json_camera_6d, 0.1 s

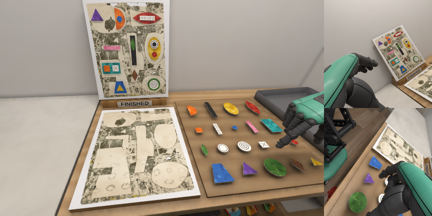R 345 85 380, -2 82 57, -99 6 -12, 65, tips 15 -9 124, 15 98 126, 6 44 75, -10 40 66, -21 39 60. L -404 12 167, 35 29 89, -17 96 -25, 96, tips 15 12 123, 21 -106 124, 4 -106 125, -13 -107 122, -28 -104 102. Base. Head -9 26. Camera 421, 3 -81 -58
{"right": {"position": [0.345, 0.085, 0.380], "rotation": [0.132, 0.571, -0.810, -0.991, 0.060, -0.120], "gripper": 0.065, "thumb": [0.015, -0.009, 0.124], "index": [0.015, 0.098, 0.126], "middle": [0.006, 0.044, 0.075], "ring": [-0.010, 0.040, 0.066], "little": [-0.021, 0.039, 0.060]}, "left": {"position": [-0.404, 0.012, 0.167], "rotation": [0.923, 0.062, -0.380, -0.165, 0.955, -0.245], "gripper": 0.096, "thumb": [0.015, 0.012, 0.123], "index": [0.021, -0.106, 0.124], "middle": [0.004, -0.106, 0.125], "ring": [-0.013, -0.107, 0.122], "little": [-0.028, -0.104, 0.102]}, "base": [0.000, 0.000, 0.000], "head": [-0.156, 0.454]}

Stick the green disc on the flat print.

{"right": {"position": [0.344, 0.091, 0.386], "rotation": [0.132, 0.572, -0.810, -0.991, 0.060, -0.119], "gripper": 0.049, "thumb": [0.015, 0.003, 0.124], "index": [0.015, 0.090, 0.125], "middle": [0.006, 0.044, 0.074], "ring": [-0.010, 0.040, 0.067], "little": [-0.021, 0.039, 0.060]}, "left": {"position": [-0.404, 0.012, 0.167], "rotation": [0.923, 0.062, -0.380, -0.165, 0.955, -0.245], "gripper": 0.096, "thumb": [0.015, 0.012, 0.123], "index": [0.021, -0.106, 0.124], "middle": [0.004, -0.106, 0.125], "ring": [-0.013, -0.107, 0.122], "little": [-0.028, -0.104, 0.102]}, "base": [0.000, 0.000, 0.000], "head": [-0.156, 0.454]}
